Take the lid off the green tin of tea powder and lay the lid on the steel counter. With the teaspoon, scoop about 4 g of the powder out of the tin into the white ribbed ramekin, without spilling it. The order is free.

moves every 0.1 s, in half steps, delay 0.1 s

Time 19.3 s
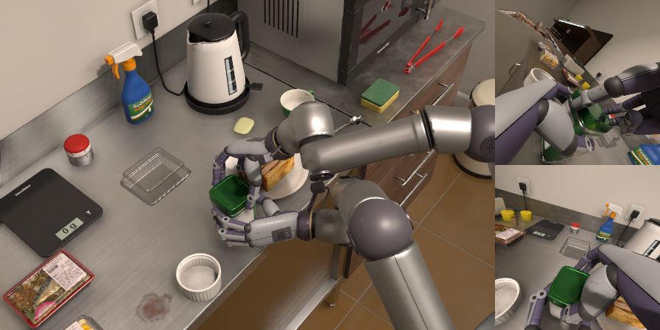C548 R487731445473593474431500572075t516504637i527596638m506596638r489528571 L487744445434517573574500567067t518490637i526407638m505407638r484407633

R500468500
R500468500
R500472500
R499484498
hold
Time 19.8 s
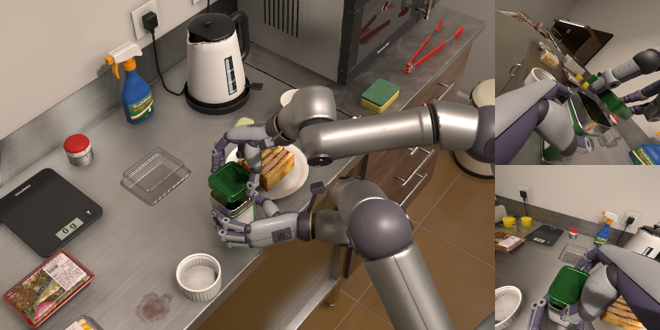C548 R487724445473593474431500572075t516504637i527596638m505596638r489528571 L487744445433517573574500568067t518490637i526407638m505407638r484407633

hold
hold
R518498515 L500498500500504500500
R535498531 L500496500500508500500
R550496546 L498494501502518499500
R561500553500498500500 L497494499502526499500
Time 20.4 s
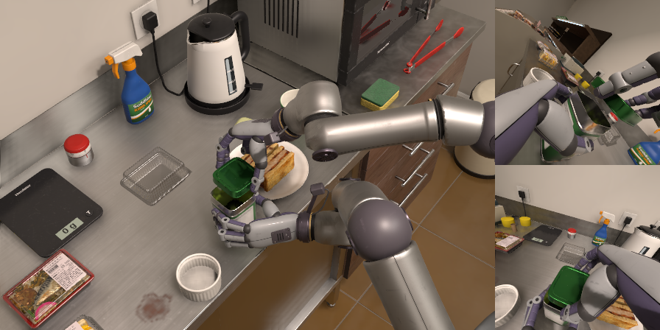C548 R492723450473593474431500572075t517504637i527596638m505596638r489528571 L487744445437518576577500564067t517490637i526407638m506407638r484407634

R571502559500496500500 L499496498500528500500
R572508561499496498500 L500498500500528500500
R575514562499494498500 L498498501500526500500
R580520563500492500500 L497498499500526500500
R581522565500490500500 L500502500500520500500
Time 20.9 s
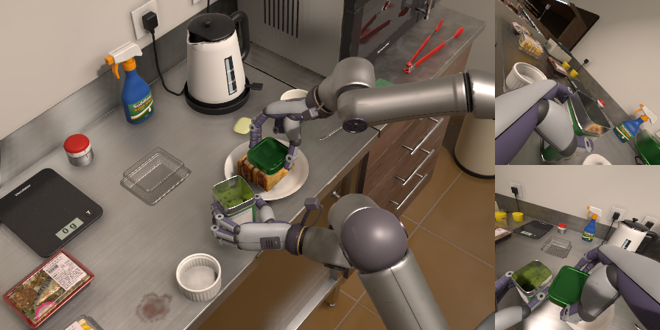C548 R512725466474593473428500569075t517504637i527596638m505596638r489528571 L487744446459518589591500542067t517490637i526407638m506407638r484406634

R579522566500490500500 L500504500500510500500t501463493i499519498m500513498r500505500
R579524566500492500500 L503504501500504500500t500487500i500506500m500504500r500502500
R577524561501492497500 Lt500501500i500499500m500499500r500499500
R569534556501492497500 Lt500501500i500499500m500499500r500499500
R558542552 Lt500501500i500498500m500498500r500498500
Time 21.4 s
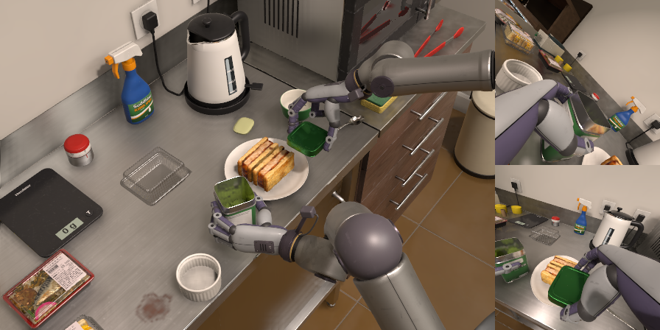C548 R534732484476593471422500563075t517504637i527596638m505596638r489528571 L488744446466517592594500535070t517493637i526406638m505405638r484405634

R547554545 Lt500501500i500498500m500498500r500497500
R536560537 L499500498t500505499i501494500m500495500r499494500
R526560527 L501494490t500510499i501489500m500490500r499490500
R517554518 L507488480t500512500i501487500m500486500r499487500
R507544508 L514478467m500491500r499492500
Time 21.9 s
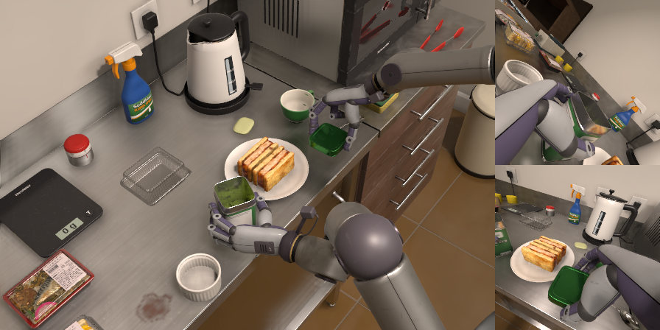C548 R544747494477593470422500562075t517504637i527596638m506596638r489528571 L488743444466517592594500535086t517500637i527396638m505397638r484397634

R501532502 L515470457t500503500i500497499m500497499r500497500
R500516500 L516462450i500502500
L518456449
L518458454
L512468464
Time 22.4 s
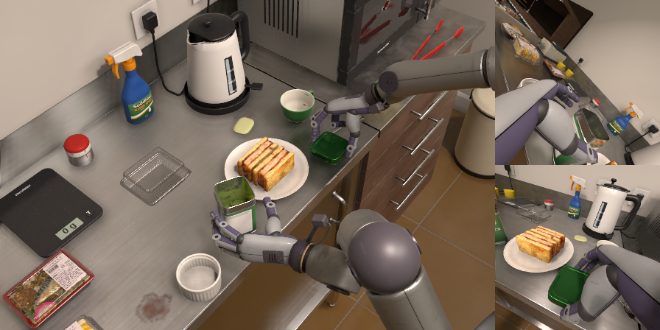C548 R545753495477593470422500562075t517504637i527596638m505596638r489528571 L493734432466517592594500535097t517505637i528392638m506392637r483391634

L507482480
hold
hold
L500500500
hold
R500504500
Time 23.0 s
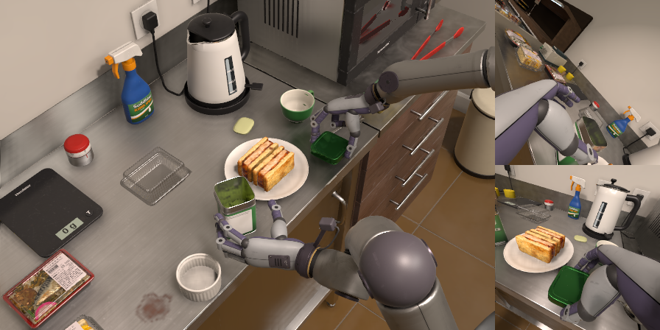C548 R545753495477593470422500562075t517504637i527596638m506596638r489528571 L494730428466518592594500535096t517505637i528393638m505392637r483391634

R500510500
R500512500500498500500
R500510500
R500510500
R500510500
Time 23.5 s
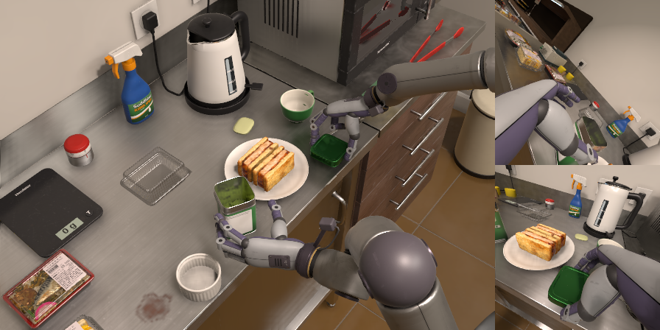C548 R545756495477593470421500561075t517504637i527596638m505596638r489528571 L494730428466517592594500535096t517505637i528393638m506392637r483391634

R500510500
R500510500
R500512500
R500512500
R500500500
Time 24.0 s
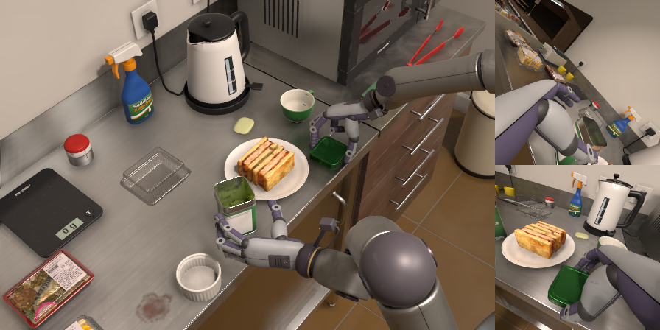C548 R544757495476593471421499561075t517504637i527595638m505595637r489528571 L494730428466517592594500535096t517505637i528393638m505392637r483391634

hold
hold
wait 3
Rt501533497i499484499m500485498
R502500499t500508500i500496500m500496500
Rt500499500i500501500m500501500
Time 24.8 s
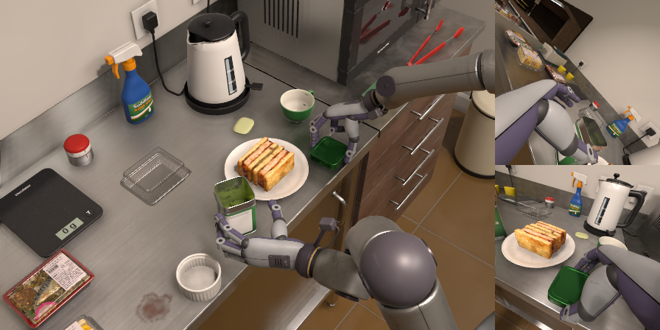C548 R545757495477593470421500561075t517504637i527596638m506596637r489528571 L494730428466517592594500535096t517505637i528393638m506392637r483391634

Rt500499500i500501500m500501500
Rt500499500i500502500m500502499
Rt500499500i500502500m500502500
Rt500494500i501509500m500509500r500500505
Rt500493500i501509500m500509500r500501510
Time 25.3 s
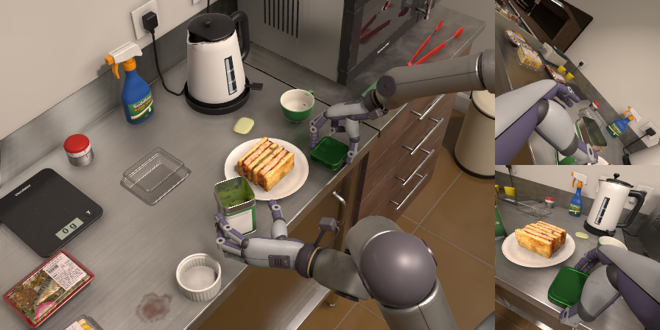C548 R545757495477593470421500561082t517500637i527599638m506598637r489528571 L494730428466517592594500535096t517505637i528393638m506392637r483391634

Rt500496500m500509500r500501512
Rr500502510
Rt500501500m500501500r500502507
Rt500501500r500501505
hold
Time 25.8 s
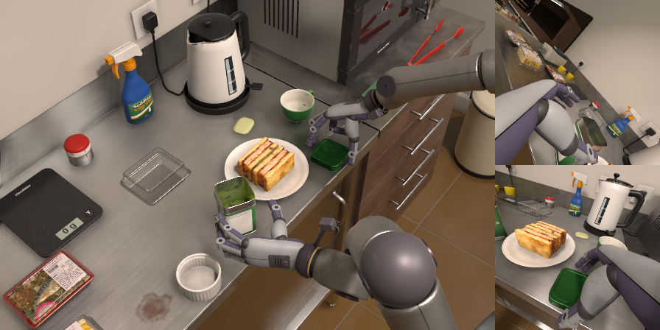C548 R545757495477593470421500561096t517495637i528607638m505608637r489530586 L494730428466517592594500535096t517505637i528393638m506392637r483391634

Rr500500502
R500496500
R500482500
R499466503
R503452514
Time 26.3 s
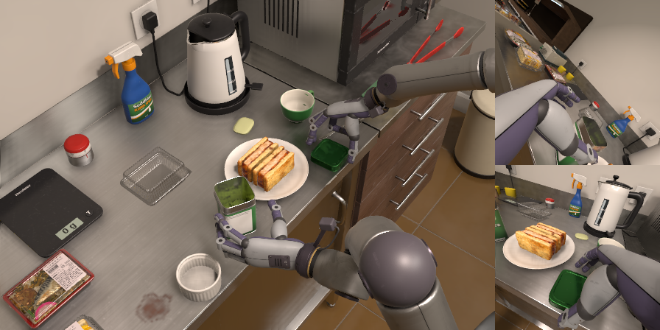C548 R545754495477593470421500561095t517496637i528607638m506608637r489530588 L494730428466517592594500535096t517505637i528393638m505392637r483391634

R506446524
R508452527
R508464523
R505482513
hold
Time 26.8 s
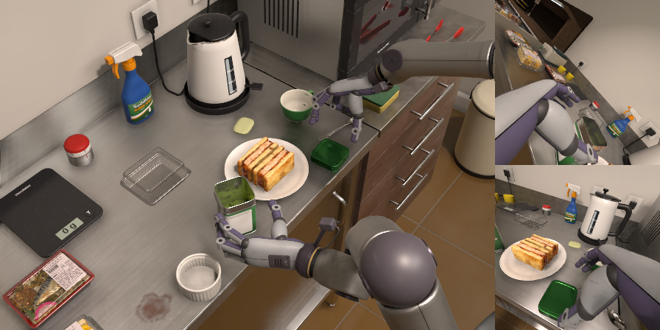C548 R546743501477593470421500561095t517496637i528607638m506608637r489530588 L494730428466517592594500535096t517505637i528393638m506392637r483391634

hold
R500500500
hold
Rt500499500i500502500m500491500
Rt500496499i501504500m500471497
Rt500494499i501506500m500446482
Rt500493499i501505500m500442467
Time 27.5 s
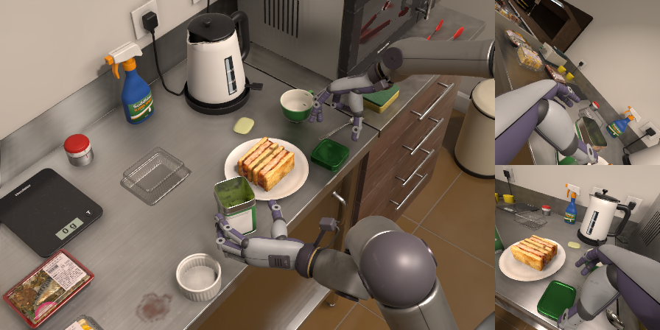C548 R546743501477593470421500561086t517493636i528611638m505578634r489530588 L494730428466517592594500535096t517505637i528393638m506392637r483391634

Rm500461471
hold
Rm500494490
Rm500496493
hold
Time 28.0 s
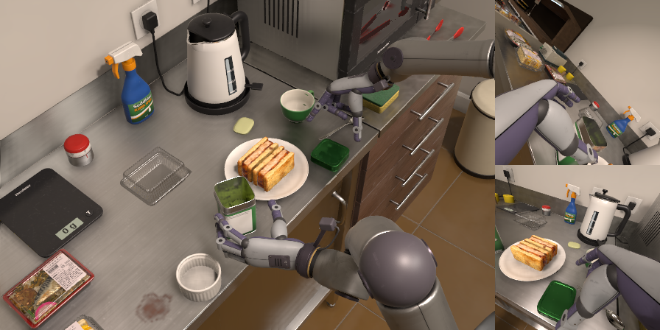C548 R546743501477593470421500561072t517488636i528614638m506538601r489530588 L494730428466517592594500535096t517505637i528393638m505392637r483391634

Lt499501500i500498500m500509500r500503500
Lt499503500i500496500m500529497r502525499
Rm500500499 Lt500505499i501494499m500554482r505555486
Lt500506499m500558467r505568464
Li500497499r504550463
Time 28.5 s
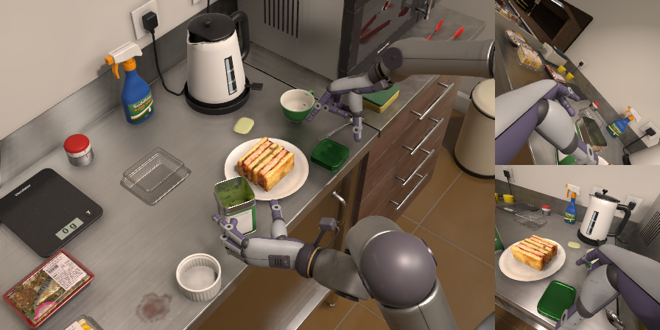C548 R546743501477593470421500561071t517488636i528614638m506536599r489530588 L494730428466517592594500535078t516510636i528387638m506444622r488444622

Lr502523473
Lm500506490
Lm500504493r500504491
R500496500499502498500t500504501i500497501 L501500502499502503500t500496501i499507501r500503493
R504486500499504494500t500509501i499491501 L503496505499506507500t500491501i499513501
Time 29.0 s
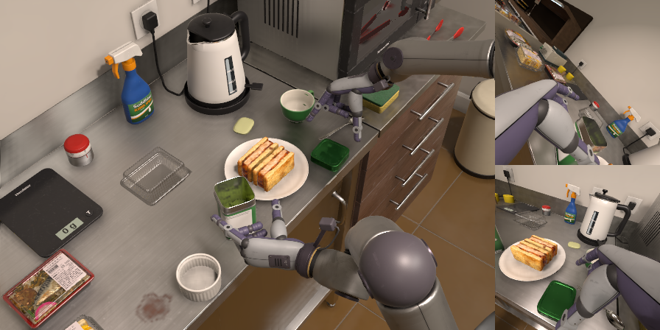C548 R546743501478593470421501562070t517488636i528613638m506536598r489530588 L494730428466517592594501534070t516512636i528387638m505463599r489469590

R510478501497506490500t500512501i499489501 L508492510499512514500t500487501i499514501r500500498
R514476504497510486500t500513500i499490500 L510490515498516522500t500487500i499512500
R513476507497514481500t500511499i499491499 L510490518496520525500t500488500i499511500
R513480507498516480500t500509496i499491497 L511488517496520525500t500488500i499510500
R513486507499516482500t500510489i499490491 L514488517497520524500t500487500i499511500
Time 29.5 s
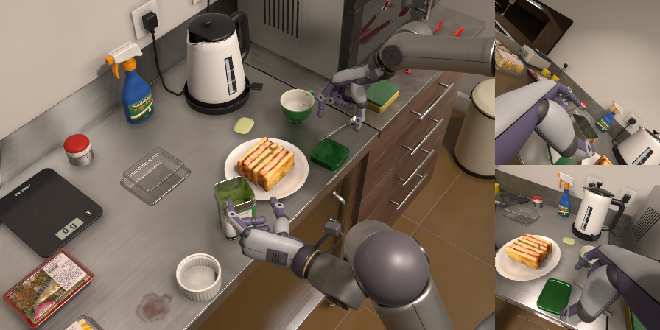C548 R550737502488595470429513570043t517507636i527597638m506536598r489530588 L497728432478515596596520519041t517493637i526408639m505463599r489469588

R512490509500516484500t500514481i499488481 L512488518498520526500t500488500i499511500
R510494510503516485500t500511483i499488478 L510488518497520527500t500490500i499512500
R508498511506518485500t500510487i500489484 L512486518496522525500t500491500i499513500
R505500513506518485500t500508493i499489493 L512486518497522524500t500491500i499512500
R503502514507518487500t500511496i499490498 L511488517498520526500t500491500i499507500
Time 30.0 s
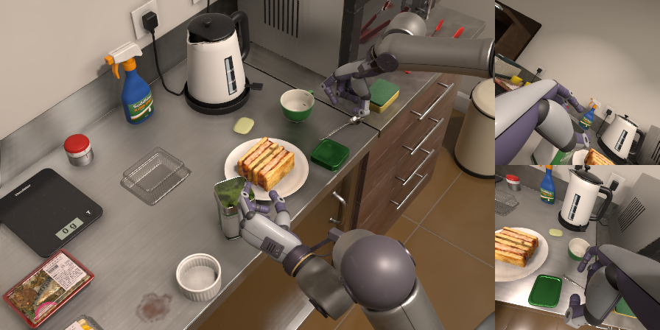C548 R553735505496596474444520581016t518525615i526579614m506536598r489530588 L501724438494515599590543499015t516477637i524426639m505463599r489469588

R502506517509518488500t500501500i500499500 L510488518497520527500t500497500i500503499
R500510516513518491500t500507498i499493497m500499497r500500497 L512486518497520527500t501488497i499515495m500501497r500501497
R497514515514518492500t500501500i500497500m500500501r500501500 L511486519497520524500t500498500i500501500m500500499r500500499
R495514516515518494500i500495500m500500501r500500501 L512486518497522524500t500497500i500502500
R493520517514518497500t500499500m500500501r500500501 L511486519496522525500t501483496i499513495m500501498r500501498
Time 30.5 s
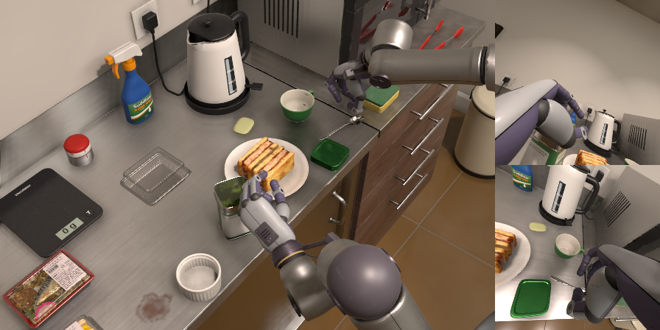C548 R553738510501599485461514591006t517531613i525570613m505536598r489531588 L505721443509518598575564482003t517469636i524434637m506464597r489469587

R491524516515516499500t501509496i499491495m500499496r500499497 L511486519496520525500t500499501i501496501m500500501r500500501
R488530516518514499500t500502500i500500501m500501500r500501500 L512486518498520526500
R488538511516512500500t500505498i499495497m500500499r500500499 L512486518498522526500
R490540508512510500500t499497502i500504503m500501502r500500502 L513486520496522525500t499504500
R494538506505506502500 L511484519496520525500i500499500
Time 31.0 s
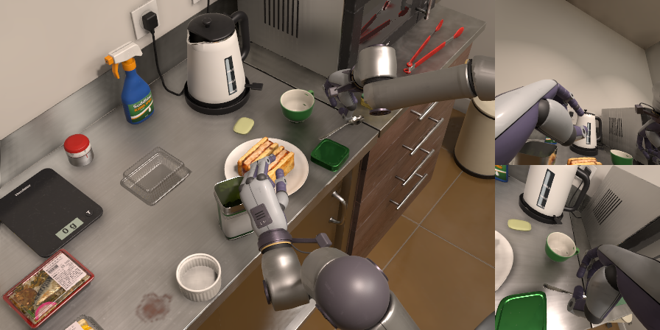C548 R550747514501600499473501596000t518536611i524566612m505536597r489531587 L509717448523526594552578466004t517467637i524430638m506464598r489469588

R496538502 L512484521497520524500
R498538501i500502501m500500501 L513486520497520524500
R500534500t500499500 L513486520497520524500
R500528500 L512484518497520524500
R500522500 L510488515496518523500
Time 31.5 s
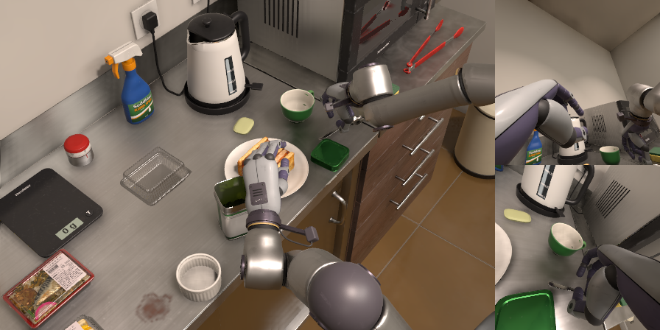C548 R550756515500600499473501596004t517533613i525569614m505537599r489530588 L513713454533535588525586456005t516468637i524430638m506464598r489469588

R500512500 L505494509498510513500
hold
hold
hold
R500502500502500499500
R500508500
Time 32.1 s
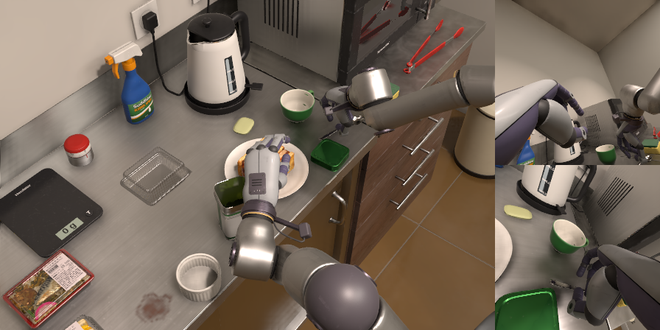C548 R550758515500600500473500596004t517533613i525570614m506537599r489530588 L514713455535538586518587454005t516468637i524430638m506464598r489469588

R501512497
R501512497
R500510500
R500512500500498500500
R499512498
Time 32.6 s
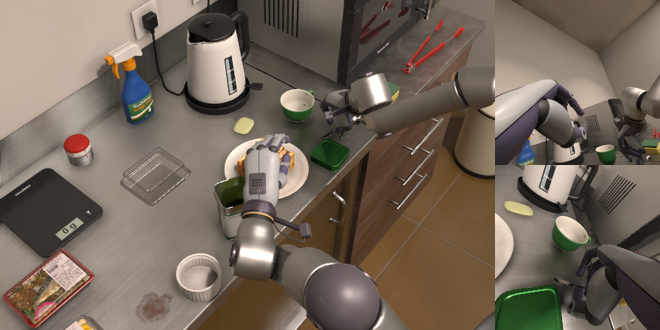C548 R550761514500600500473500596004t517533613i525570614m506537599r489530588 L514713455535538586518587454005t516468637i524430638m506464598r489469588

R499512498
R500510500
R500510500
R500510500
R500510500
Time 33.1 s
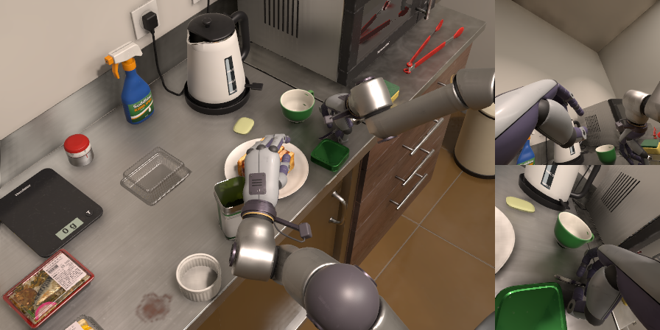C548 R550764514500600500472500596004t517533613i525570614m505537599r489530588 L514713455535538586518587454005t516468637i524430638m506464598r489469588

R500512500
R500514500
R500498500
hold
hold
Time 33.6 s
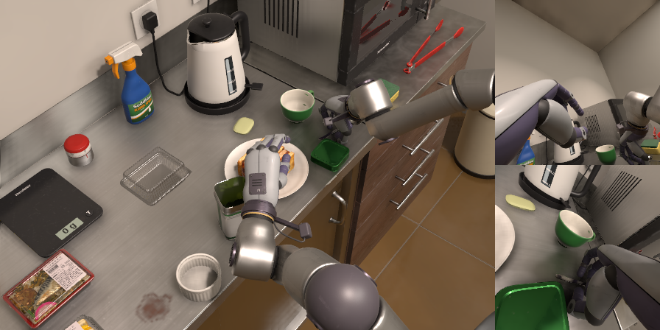C548 R550764514500600500472500596004t517533613i525569614m505537599r489530588 L514713455535538586518587454005t516468637i524430638m505464598r489469588

hold
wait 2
Rt500505500i499495500
hold
Ri499495500
Ri499495500
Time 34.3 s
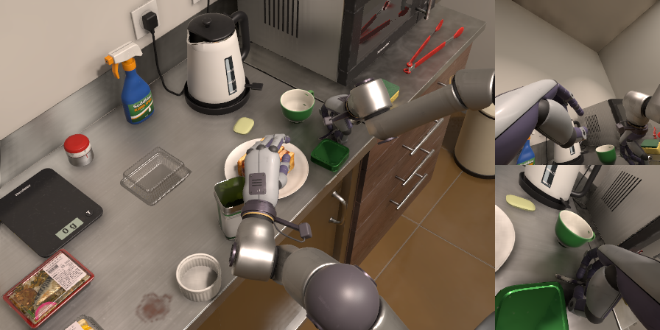C548 R550764514500600500472500596000t517537613i524565614m505537599r489530588 L514713455535538586518587454005t516468637i524430638m505464598r489469588

Rt500501500i499495500
Rt500502500i499495500
Rt500503500i499495500
Rt500504500i499495500
Rt500500499i500499499
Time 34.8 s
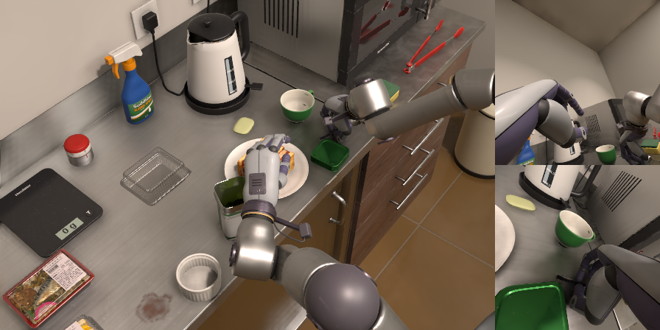C548 R550764514500600500472500596000t517540613i524558615m505537599r489530588 L514713455535538586518587454005t516468637i524430638m505464598r489469588

R502504499t501501498i500498497m500498496r500499496
Rt501502498m500498495r500498495
R500502500t501503499i500497498m500498495r500498495
Rm500498495r500499495
Rm500498495r500499495
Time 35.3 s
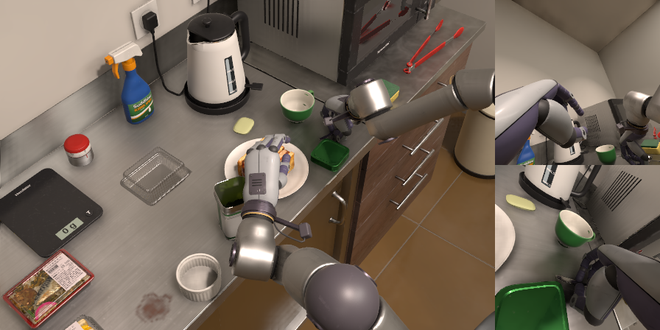C548 R550764514500600500472500596000t517541612i524558614m506534593r489528582 L514713455535538586518587454005t516468637i524430638m506464598r489469588

Rm500498495r500499495
R500504500t500501499m500498495r500499495
Rm500499495r500500495
hold
Rm500500496r500501497
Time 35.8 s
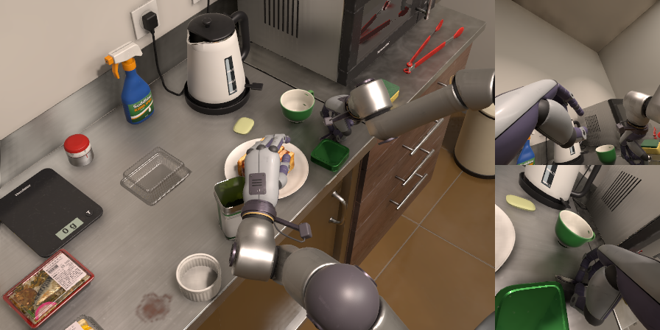C548 R550764514500600500472500596000t517541612i524558614m506532585r489528574 L514713455535538586518587454005t516468637i524430638m505464598r489469588

R500502500
hold
hold
R500504500
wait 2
R500500500
R500496500
R500490500
R500484500
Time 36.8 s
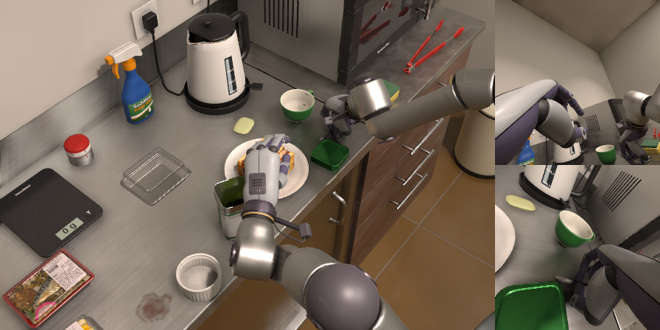C548 R550763514500600500472500596000t517541612i524557613m506532583r489528573 L514713455535538586518587454005t516468637i524430638m505464598r489469588

R500482500t500502499i500497499m500500499r500500499
R500480500
R500474500
R500470500
R500470500
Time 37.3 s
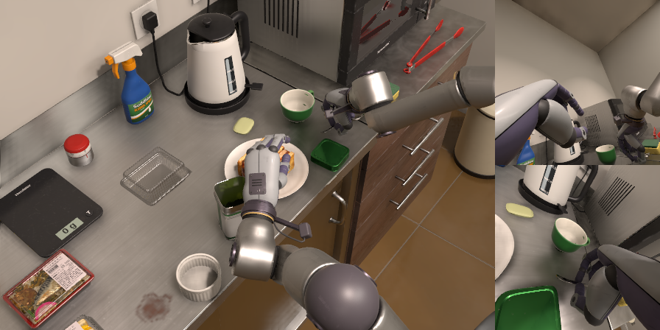C548 R550757514500600500472500596000t517542612i524557614m505532582r489528572 L514713455535538586518587454005t516468637i524430638m506464598r489469588

R500474500
R499484498
hold
hold
hold
R495488496 L497498504496502493500
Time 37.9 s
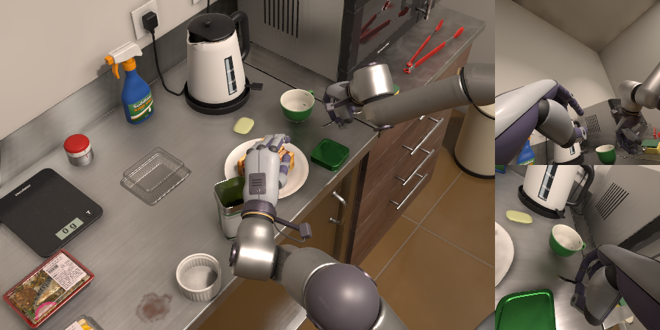C548 R550754514500600500472500596000t517542612i524557614m505532582r489528572 L514713455535538586518587454005t516468637i524430638m505464598r489469588

R490474490 L495496507491502487500
R483458482501498502500 L494496510488504482500
R476450472500496504500 L493494513486506478500
R472450461498494508500 L492494514485506476500
R469452455497492511500 L492494514483504477500
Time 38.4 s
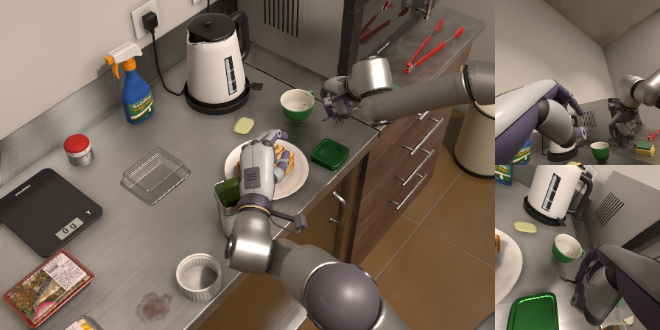C548 R545744509498600500471499596000t517542612i524557614m506532582r489528572 L513712457544540580529578445005t516468637i524430638m506464598r489469588

R466456450497488515500 L493494513483504477500
R465462444494486519500 L493494513486504478500
R464462442495486521500 L492496511488504482500
R463464440495486521500 L493496508490504485500
R463464440495484521500 L497498504495502491500
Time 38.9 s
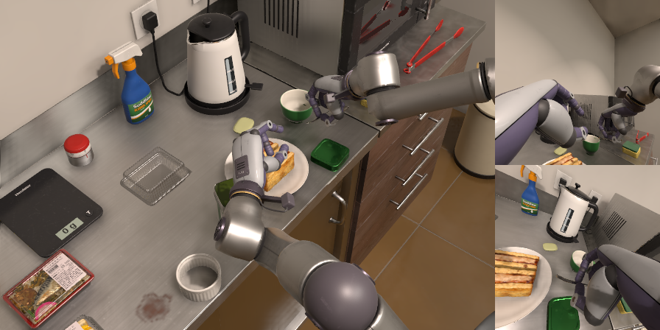C548 R535732494482598496460497592000t517542612i524557614m506532582r489528572 L511710460556541572540563433005t516468637i524430638m505464598r489469588

R464464442495484521500 L499500503498500496500
R465466444494484519500
R467470448494486519500
R472474456495488516500
R477480467498492513500
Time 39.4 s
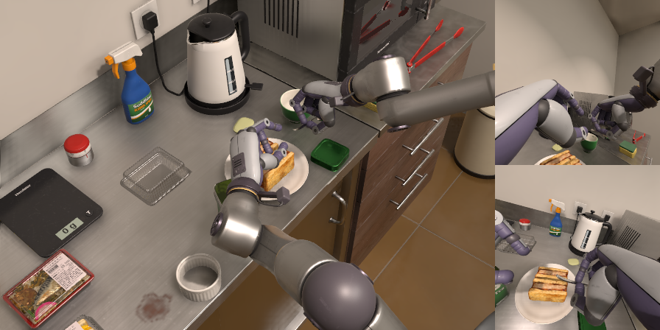C548 R525723478465593488448492585000t517542612i524557614m505532582r489528572 L511710460557541571542561432005t516468637i524430638m506464598r489469588

R488488482498496508500
hold
hold
R500500500
hold
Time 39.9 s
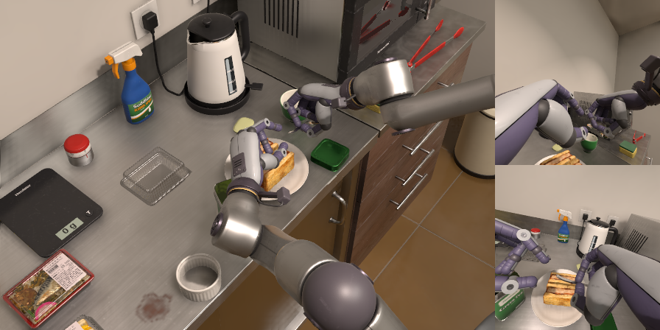C548 R522721475461591485447491584000t517542612i524557614m506532582r489528572 L511710460557541571542561432005t516468637i524430638m506464598r489469588

L504502503495498496500
L507504508490496490500
L508504511486496487500
L507504512485496485500
L507504512485496485500
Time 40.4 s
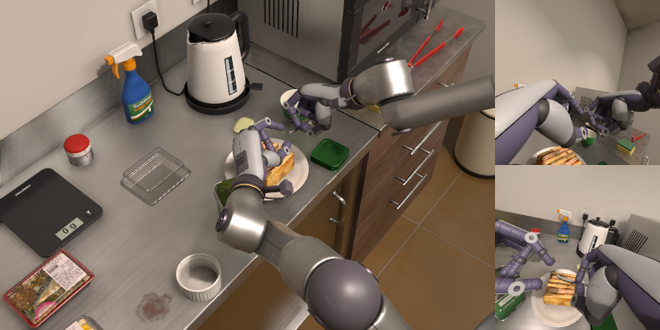C548 R522721474461591485447491584000t517542612i524557614m505532582r489528572 L513711462559542569549550428005t516468637i524430638m505464598r489469588

L509506513486496487500
L512508514491496491500
L512510514495498496500
L512510514
L512510514
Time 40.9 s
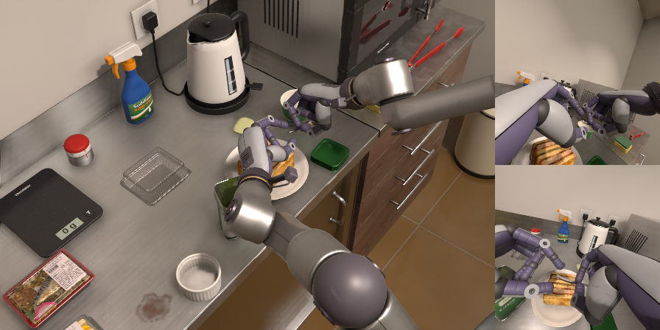C548 R522721474461591485447491584000t517542612i524557614m505532582r489528572 L516713466560543567553541426005t516468637i524430638m506464598r489469588

L511508512
L508508511
hold
hold
hold
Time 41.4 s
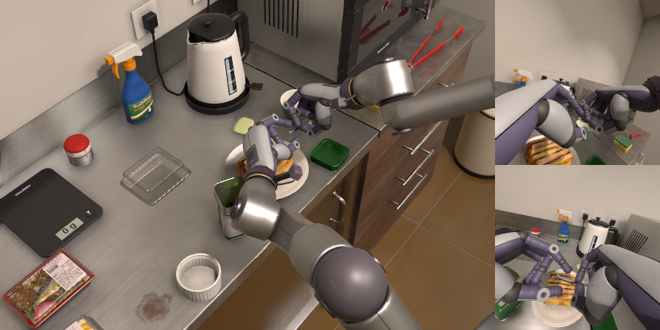C548 R522721474461591485447491584000t517542612i524557614m506532582r489528572 L518715468560543567553541426005t516468637i524430638m505464598r489469588

Lt500496500i499505500
hold
Lt500496500i499505500
Lt500496500i499505500
Li500505500
Lt500496500i500505500
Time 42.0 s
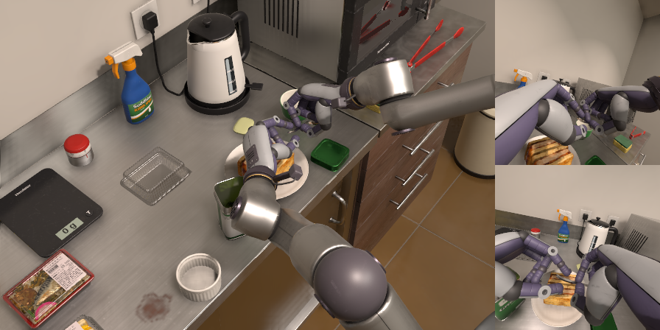C548 R522721474461591485447491584000t517542612i524557614m506532582r489528572 L518715468560543567553541426000t517464637i523437638m506464598r489469588

Lt500496500i500505500
Lt500495500i500505500
Lt500495500i500505500
Lt499494500i500501500
Lt499493499i500500499
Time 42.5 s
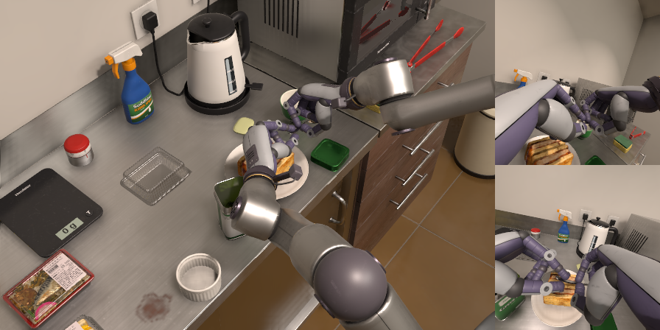C548 R522721474461591485446491584000t517542612i524557614m505532582r489528572 L518715468560543567553541426000t517461638i523443639m505463599r489469588

Lt499495498i499505498
Lt500491497i499511496m500502495r500501497
Lt500491497i499512496r500502495
Lt500490497m500502495
Lt500489496m500502495r500501495
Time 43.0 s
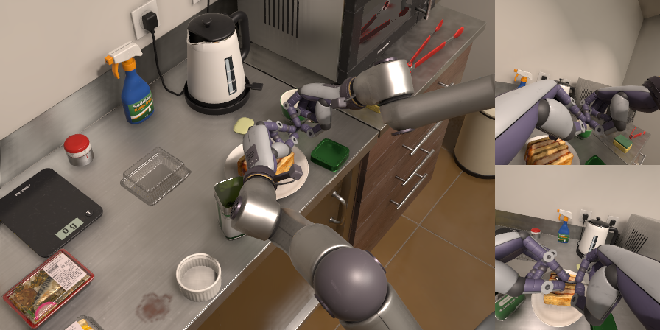C548 R522721474461591485446491584000t517542612i524557614m506532582r489528572 L518715468560543567553541426000t517459637i523445638m505463597r489471584

Li499510496m500502495r500501495
L502500499m500502495r500501495
Li499511496m500502495r500501495
L500500500t501489497m500502495r500501495
Lt501488496m500502495r500501495
